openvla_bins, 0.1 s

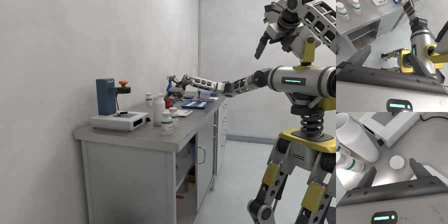R -7 -55 1458, -62 74 -24, -53 -17 83, 92. L 387 -227 865, -2 49 87, 94 -30 19, 110. Camera 1257, -2 -98 -21

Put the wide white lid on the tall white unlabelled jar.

124 134 130 127 130 126 206 128 128 128 128 128 128 255
